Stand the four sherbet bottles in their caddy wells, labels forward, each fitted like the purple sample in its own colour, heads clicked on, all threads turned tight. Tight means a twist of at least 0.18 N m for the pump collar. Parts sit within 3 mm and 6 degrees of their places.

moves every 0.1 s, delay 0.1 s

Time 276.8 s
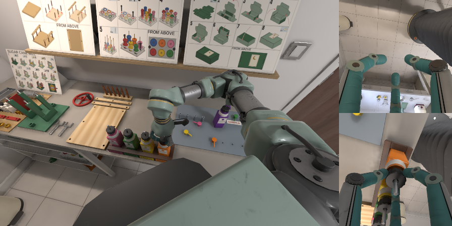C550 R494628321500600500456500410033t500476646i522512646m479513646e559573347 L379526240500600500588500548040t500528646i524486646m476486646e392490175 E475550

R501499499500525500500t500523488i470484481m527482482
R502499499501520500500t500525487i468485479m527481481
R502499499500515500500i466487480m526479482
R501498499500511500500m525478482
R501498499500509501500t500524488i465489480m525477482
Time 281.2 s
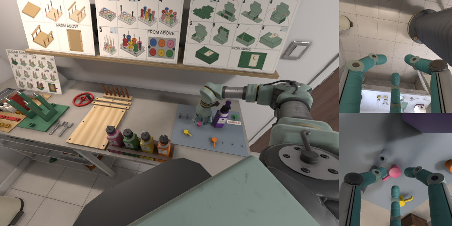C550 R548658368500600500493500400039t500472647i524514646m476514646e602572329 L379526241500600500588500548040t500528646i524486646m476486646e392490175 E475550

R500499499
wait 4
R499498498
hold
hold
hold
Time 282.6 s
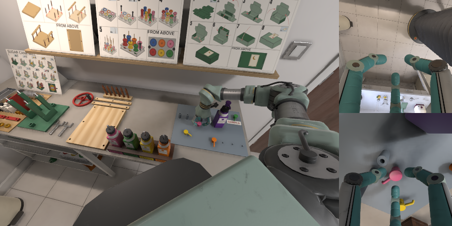C550 R547661368500600500494500400039t500472647i524514646m476514646e600574330 L379526241500600500588500548040t500528646i524486646m476486646e392490175 E475550

R500503499
hold
Rt500505500i497498500m503499500
Ri496498500m504498500
Rt500505500i496498500
Rt500505500i496497500m504498500
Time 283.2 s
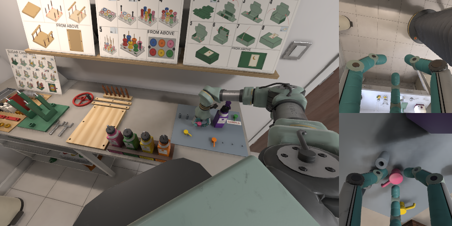C550 R547663368500600500494500400033t500476647i521513646m479512646e600575330 L379526241500600500588500548040t500528646i524486646m476486646e392490175 E475550

R501499499t500505500i496497500m504498500
Rt500505500i496497500
Rt500501500i498499500m504498500
Rt500502499m500499500
Rt500508496i491494495m508495496
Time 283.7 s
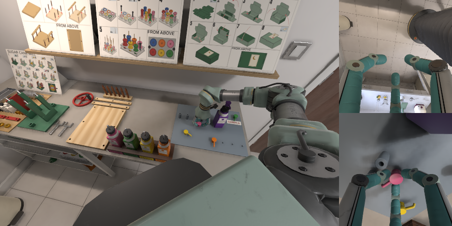C550 R548663368500600500494500400024t500481647i518511647m482510647e600575330 L379526241500600500588500548040t500528646i524486646m476486646e392490175 E475550

Rt500515493i483490490m516491491
R500498499t500518491i478487486m521488487
R500492499t500515493i482489490m517490490
R499484499500499500500t500511495i486491493m514492493
R493476497500496500500
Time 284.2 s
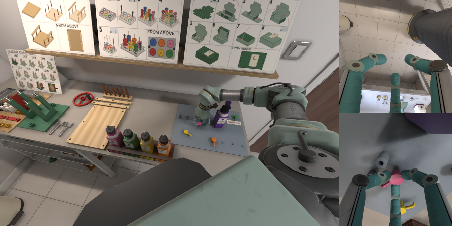C550 R548661368500600500494500400021t500483646i517510646m484509646e600574330 L379526241500600500588500548040t500528646i524486646m476486646e392490175 E475550

R484472494500493500500
R471472490500487500500i485490492
R458473488500482500500
R450475486500478500500e471493521
R447476485500477500500
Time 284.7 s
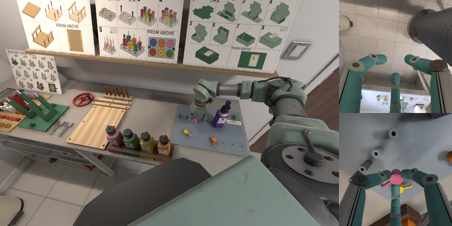C550 R536651365500600500511500401021t500483646i517510646m484510646e597571333 L379526241500600500588500548040t500528646i524486646m476486646e391490175 E475550

R446477485500477500500
R446477486500477500500
R446477486500477500500
R447477486500477500500
R446477486499477500500
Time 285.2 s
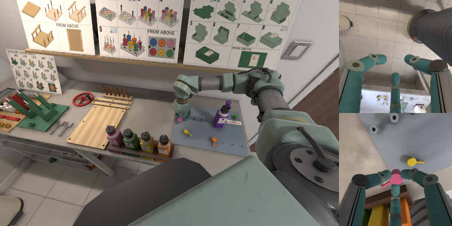C550 R512641358500600500545500411021t500483646i517510646m484510646e582568342 L379526240500600500588500548040t500528646i524486646m476486646e392490175 E475550

R447477486500476500500
R447478486500476500500
R447478486500477501500
R447478486500477501500
R447477486500477501500
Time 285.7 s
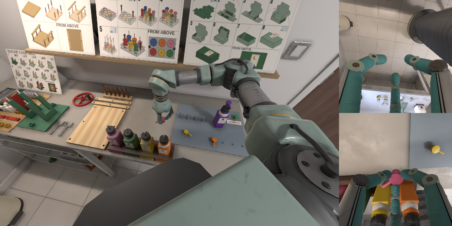C550 R486630352500600500576500436021t500483646i517510646m484510646e556562349 L379526240500600500588500548040t500528646i524486646m476486646e392490175 E475550

R447477486500477500500
R447477486500477500500m514493493
R447477486500477500500
R448478486500477501500
R448478485500477501500
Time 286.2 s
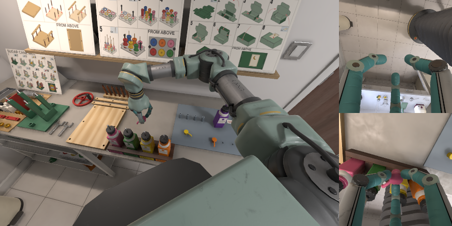C550 R465622346500600500593500463021t500483646i517510646m484510646e537556350 L379526240500600500588500548040t500528646i524486646m476486646e392490175 E475550

R449479483500477501500
R450480480500477500500
R451481479501477501500
R453483478501478501500
R457485479501480501500
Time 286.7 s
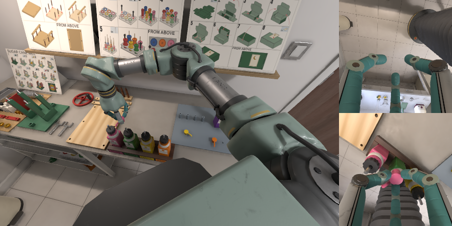C550 R440613337500600500600500501021t500483646i517510646m484510646e510547342 L379526240500600500588500548040t500528646i524486646m476486646e393490175 E475550

R467489483500484500500
R478493488500489500500
R489496494
R497498498500498501500
hold
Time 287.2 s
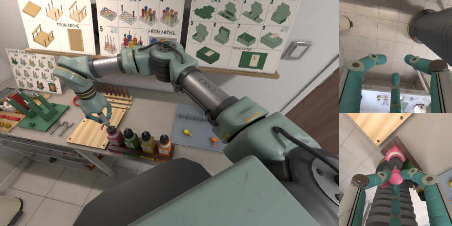C550 R430610333500600500599500517021t500483646i517510646m484510646e500544337 L379526240500600500588500548040t500528646i524486646m476486646e393490175 E475550

R502499499
hold
hold
hold
hold
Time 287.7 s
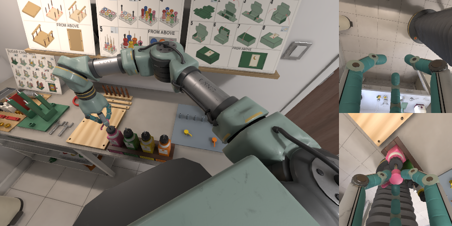C550 R429610332500600500598500517021t500483646i517510646m484510646e500545336 L379526240500600500588500548040t500528646i524486646m476486646e393490175 E475550

R503499499
hold
hold
R502498500
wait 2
R501500499500500499500
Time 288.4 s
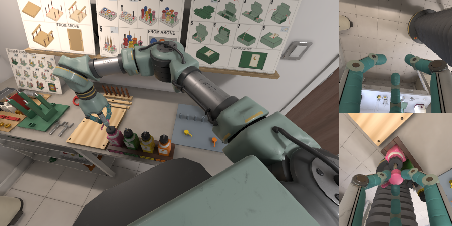C550 R430610333500600500598500517021t500483646i517510646m484510646e500545337 L379526240500600500588500548040t500528646i524486646m476486646e393490175 E475550

R501502499500501499500
R500504498500502499500
R500505498500503499500
R500505499
R501505499
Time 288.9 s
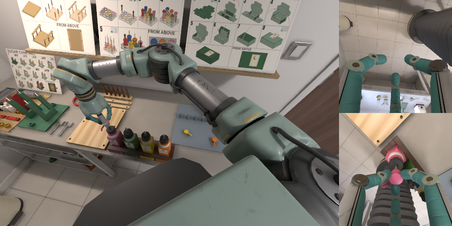C550 R429612332501600500599499515021t500483646i517510646m484510646e499546336 L379526240500600500588500548040t500528646i524486646m476486646e393490175 E475550

R502505500
R502505500
R502499499t500512495i484489491m516492492
R502498500t500514494i482488490m518491491
hold
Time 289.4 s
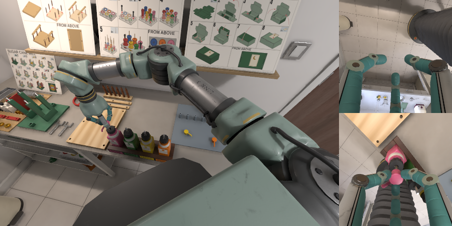C550 R429613332501600500599499514021t500483646i517509646m484510646e498546336 L379526241500600500588500548040t500528646i524486646m476486646e393490176 E475550

Rm517491491
hold
hold
R502497499t500512494i483490491m515492492
R502496499t500511495i484491492m513493493
R502495499501498500500
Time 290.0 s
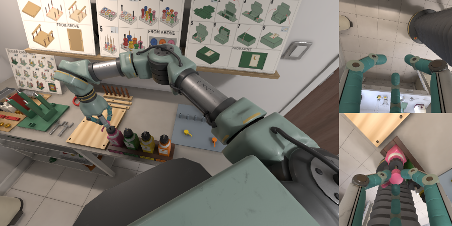C550 R429613332501600500599499514021t500483646i517510646m484510646e499546336 L379526240500600500588500548040t500528646i524486646m476486646e393490175 E475550

R503496499501497500500
hold
hold
hold
hold
R502500499500502500500
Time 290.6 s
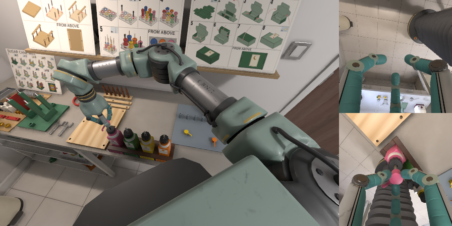C550 R429612332502600501599498517021t500483646i517510646m484510646e499545336 L379526240500600500588500548040t500528646i524486646m476486646e393490175 E475550

R502501499500503500500
R502503499
R501504499
R501505499
R502499499t501513494i482489490m516491491
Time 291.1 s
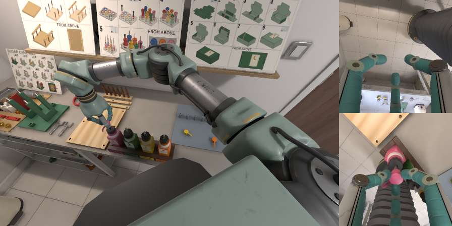C550 R429613332502600501599498514021t500483646i517510646m484510646e499546336 L379526240500600500588500548040t500528646i524486646m476486646e393490175 E475550

Ri481488489
hold
R501499500
hold
hold
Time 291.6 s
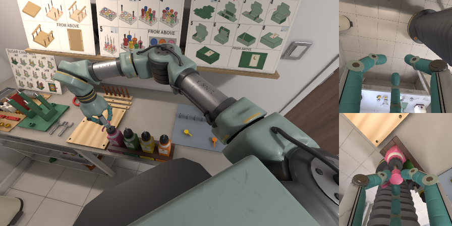C550 R429613332502600501599498514021t500483646i517510646m484510646e499546336 L379526241500600500588500548040t500528646i524486646m476486646e393490175 E475550

R502497499t501514493m518490490
R502496499t501511495i485490492m514492493
R501495500500499500500t501511495
R500496500499497500500t501511495
Rt501511495i484491492
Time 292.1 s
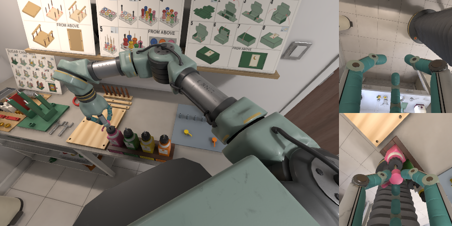C550 R429612332502600501599498516021t500483646i517510646m484510646e499545336 L379526240500600500588500548040t500528646i524486646m476486646e393490175 E475550

hold
hold
hold
R502500499500501501500
R502501499500503501500
R502503500
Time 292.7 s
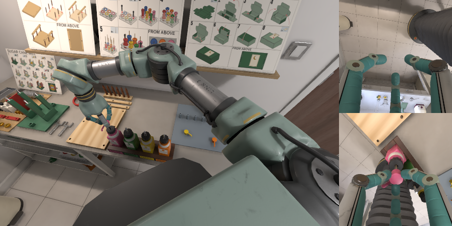C550 R429612332501600500599499516021t500483646i517510646m484510646e499545336 L379526240500600500588500548040t500528646i524486646m476486646e393490175 E475550

R501504500
R501505500
R501505499
R502498499t501513494i482489490m516491491
Rt501513493i481488489m517491490
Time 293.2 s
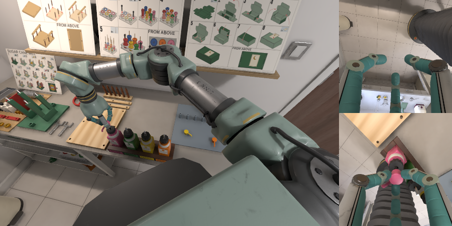C550 R429614333501600500599499514021t500483646i517510646m484510646e499547336 L379526240500600500588500548040t500528646i524486646m476486646e393490175 E475550

Rt501513493
Rt501513494m517491491
Rt501513494i481489489
hold
Rt501514493m517490490
R502500499t501522488i472484480m526485482
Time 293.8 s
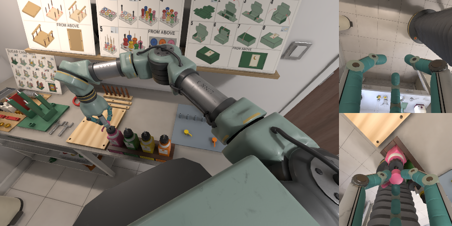C550 R429614332501600500599499515021t500483646i517510646m484510646e499546336 L379526240500600500588500548040t500528646i524486646m476486646e393490175 E475550

R502502498501500499500t501525486i469482477m529483479
R502504498t501525486i469482477
R502505498t501528483i465480472m533482474
R502507499t501530480i462478468m536480470
R502508499t501533477i460477463m538478465
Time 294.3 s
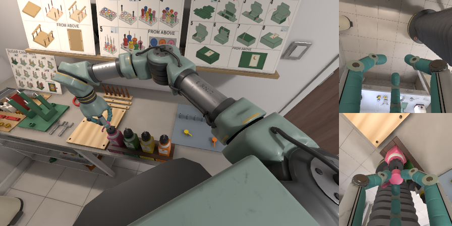C550 R429614332502600501599498515020t500483646i517510646m485509645e498547335 L379526240500600500588500548040t500528646i524486646m476486646e393490175 E475550

R502509499t501533477
R503510499t501532477i459476462
R503511499t501532478i460476463
R503513499
R503514499
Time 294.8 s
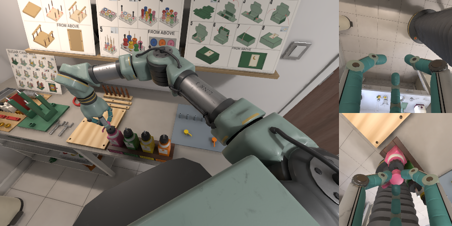C550 R429616333501600501599498515019t500484645i517510645m485510645e498548336 L379526241500600500588500548040t500528646i524486646m476486646e392490176 E475550

R503515499
R503513499
R503515499
R503516499
R503518499
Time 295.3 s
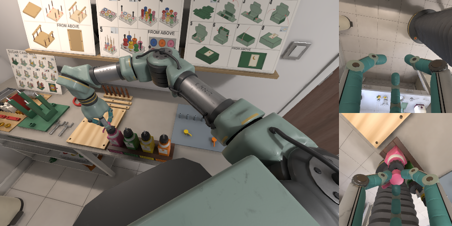C550 R428617333501600501599499514019t500484645i517510645m485510644e497549336 L379526241500600500588500548040t500528646i524486646m476486646e392490176 E475550

R503519499
R503521499
R503522500
R500500501500500500500
hold
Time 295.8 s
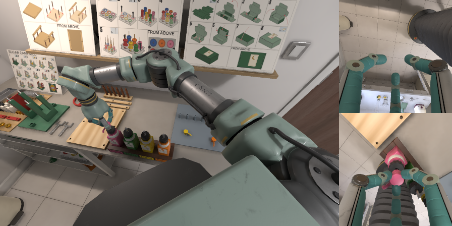C550 R428617334501600502599499514019t500485645i517510645m486510644e497549336 L379526241500600500588500548040t500528646i524486646m476486646e391490177 E475550

hold
hold
hold
R503502499
hold
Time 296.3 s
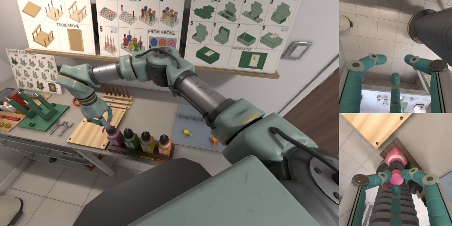C550 R428616333501600502599499514019t500484645i517510645m486510644e498548335 L379526241500600500588500548040t500528646i524486646m476486646e393490176 E475550

R502500500
R501498500
R501496500
R501494500t500532478i460477465m537477467
R502494499t500527483i465480473m532480475
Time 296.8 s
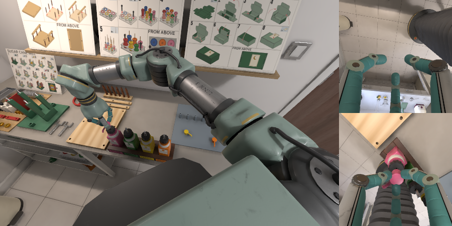C550 R428616333501600501599499514019t500484645i517510646m485510645e498547335 L379526241500600500588500548040t500528646i524486646m476486646e393490175 E475550

R502494499t500526484i466481474m530481476
Rt500529481i463478469m534479471
Rt500532477i460477464m537477466
Rt500533477i459477463m538477465
hold
R502499499
R502501499t500530480i462478468m535479470
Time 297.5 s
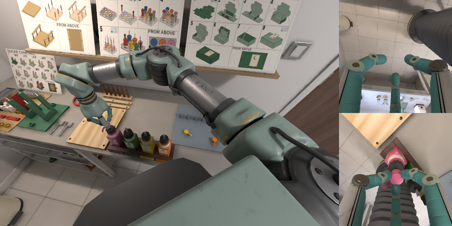C550 R428615333501600502599499514019t500484645i517510646m485510645e498547335 L379526240500600500588500548040t500528646i524486646m476486646e393490175 E475550

R502502499t500515492i480489489m518489489
Rt500499500i500500501m500500501
Rt500498500i501501500m499501500
Rt500498500i502501500m498501500
Rt500497499i502501499m498501499
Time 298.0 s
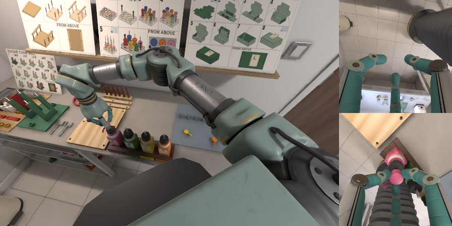C550 R428616333501600502599499514025t500481646i519511647m483511646e498547335 L379526240500600500588500548040t500528646i524486646m476486646e393490175 E475550

Rt500494500i504502500m495502500
Rt500494501i504502500m494502501
Ri502501500m495502501
R502493499t500496501i502501500
R502487499
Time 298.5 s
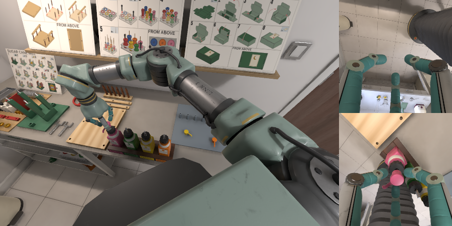C550 R428616333501600502599499514036t500475646i523513646m477514646e498547335 L379526240500600500588500548040t500528646i524486646m476486646e393490175 E475550

R507481501500501500500
R515479503500502500500
R530484507500505501500
R545492511499507501500
R556505515499509501500
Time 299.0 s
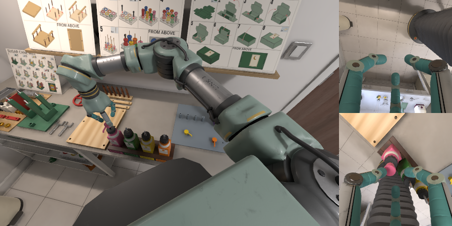C550 R437609335500600502600500509039t500473647i524514646m476514646e507542340 L379526240500600500588500548040t500528646i524486646m476486646e393490175 E475550

R561515516499510500500
R561524515499510500500
R560527513500510500500e554522516
R559530512500510500500
R559530512500510500500
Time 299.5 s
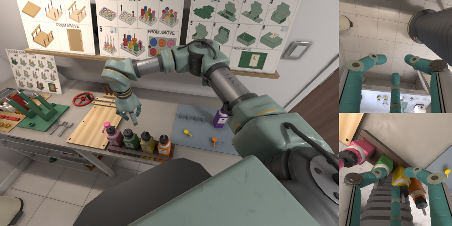C550 R460618341500600501600500496039t500473647i524514646m476514646e527547348 L379526240500600500588500548040t500528646i524486646m476486646e392490175 E475550

R559531511499510500500
R559532510499510500500
R559533509500510500500
R558533508500510499500
R558534508500510500500
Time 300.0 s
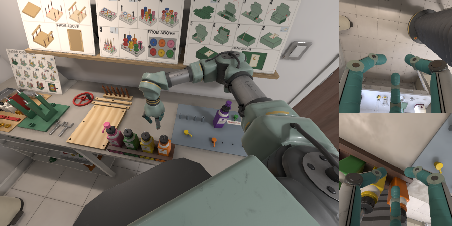C550 R485633346500600500598500480039t500473647i524514646m476514646e552557350 L379526240500600500588500548040t500528646i524486646m476486646e392490175 E475550

R558534507500511500500
R558534507500511500500
R557533508500511500500
R555533508500510500500
R553531507500509500500
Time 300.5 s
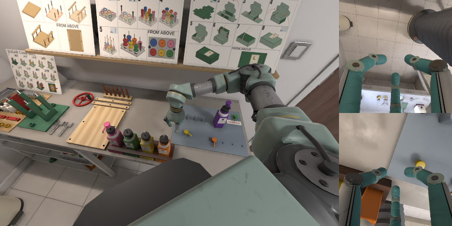C550 R510648350500600500593500464039t500473647i524514646m476514646e575565345 L379526240500600500588500548040t500528646i524486646m476486646e392490175 E475550

R543525505500507500500
R531517504500505500500
R518509502500503500500
hold
hold
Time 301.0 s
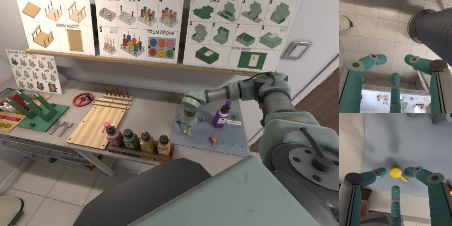C550 R526657353500600500590500456039t500473647i524514646m476514646e588569339 L379526241500600500588500548040t500528646i524486646m476486646e392490175 E475550

R500499499
hold
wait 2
R500502499
R500505499500501500500
R500510498
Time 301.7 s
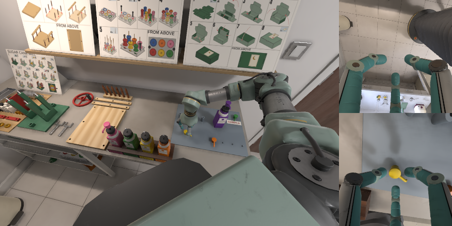C550 R525658353500600500590500456039t500473647i524514646m476514646e588570339 L379526240500600500588500548040t500528646i524486646m476486646e392490175 E475550

R500512498
R500512498
R500509499
hold
R500501499
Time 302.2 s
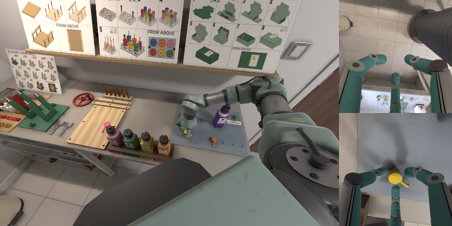C550 R525663352500600500589500455039t500473647i524514646m476514646e587573339 L379526240500600500588500548040t500528646i524486646m476486646e392490175 E475550

hold
Rt500505500i496498500m503498500
hold
Rt500505500i496498500m504498500
Rt500505500i496498500m504498500
Rt500505500i496498500m504498500
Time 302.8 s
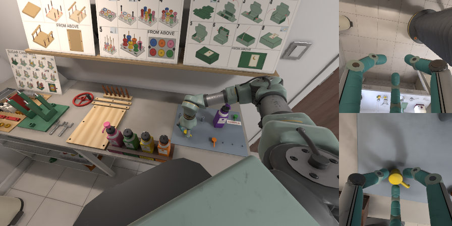C550 R525663352500600500589500455030t500478647i520512646m480512646e587573339 L379526240500600500588500548040t500528646i524486646m476486646e392490175 E475550

Rt500505500i496498500m504497500
Rt500503500i496497500m504497500
Rt500504498i496497498m504497498
Rt500510495i488492493m512493494
Rt500516491i480488488m519489488
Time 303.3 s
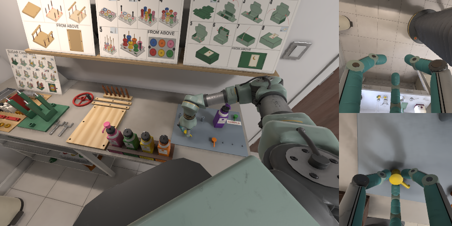C550 R525663352500600500589500455024t500482647i518510647m482510647e587573339 L379526240500600500588500548040t500528646i524486646m476486646e392490175 E475550

R501496500t500517491i479488487m521488487
R501489500
R497479498500502500500m520488488
R492468496500505500500
R483462493500511500500i480488488
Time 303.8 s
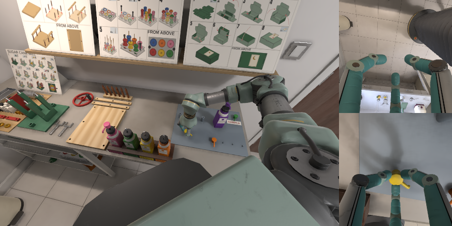C550 R525659352500600500589500454021t500483646i516510646m483510646e587570339 L379526240500600500588500548040t500528646i524486646m476486646e392490175 E475550

R474459490500516500500
R466459486500520499500
R463457485500522499500
R462457485500523500500
R462457485500523500500
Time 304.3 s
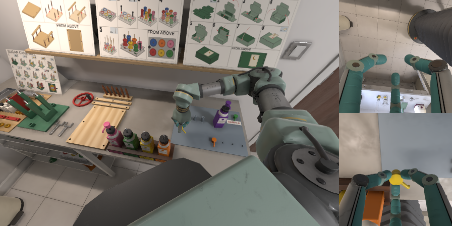C550 R512641347500600500574500432021t500483646i516510646m483510646e579565344 L379526241500600500588500548040t500528646i524486646m476486646e392490175 E475550

R462458485500523500500
R463459484499522500500
R463460483499522500500
R462462480500523500500
R462466477500523500500
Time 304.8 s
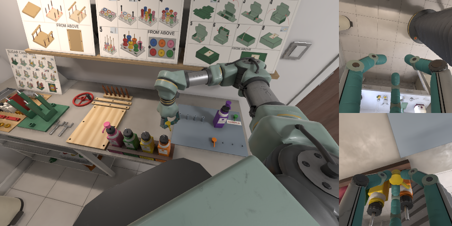C550 R497625341500600500549499413021t500483646i516510646m483510646e566561348 L379526240500600500588500548040t500528646i524486646m476486646e392490175 E475550

R462469473500523500500
R462474471500522500500
R463478471500521500500
R468484475500517500500
R477490481500513501500
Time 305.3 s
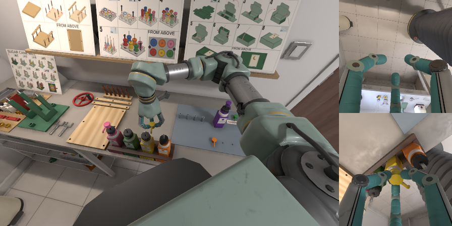C550 R479612330500600500517500401021t500483646i516510646m483510646e546557350 L379526240500600500588500548040t500528646i524486646m476486646e392490175 E475550

R486495488500508501500
hold
hold
hold
hold
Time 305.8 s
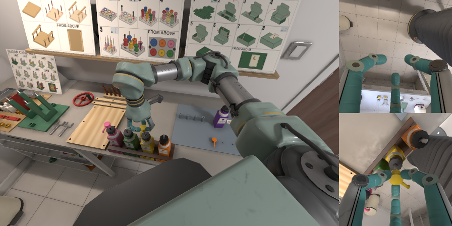C550 R473610325500600500504500400021t500483646i516510646m483510646e538558350 L379526240500600500588500548040t500528646i524486646m476486646e392490175 E475550

R501499499
R501500499
R501502500
R502504501499500500500
R502504501499501500500
